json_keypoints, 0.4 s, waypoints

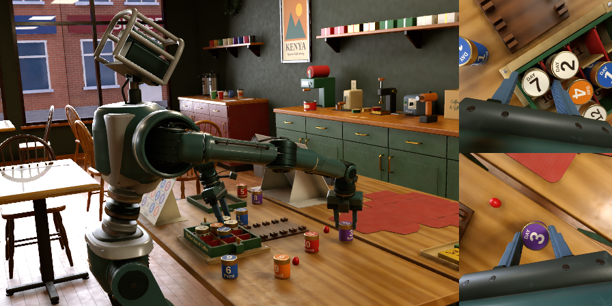R 670 -169 63, 22 24 -95, 72 -70 -1, 45. L 353 115 67, 23 -21 -95, -69 -72 -1, 60. Base. Camera -385 -1510 621, 42 89 -18, 90 -44 -4
{"right": {"points": [643.9, -197.4, 176.6, 646.5, -146.0, 63.4, 693.2, -191.7, 62.6]}, "left": {"points": [325.3, 140.2, 180.8, 325.0, 86.0, 66.5, 380.7, 143.8, 67.1]}, "base": [0.0, 0.0, 0.000]}

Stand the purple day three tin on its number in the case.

{"right": {"points": [577.2, -154.2, 239.7, 580.1, -104.5, 126.2, 624.6, -147.4, 125.4]}, "left": {"points": [367.6, 208.4, 216.0, 378.4, 151.2, 102.7, 425.6, 222.7, 103.5]}, "base": [-0.2, 0.0, 0.000]}
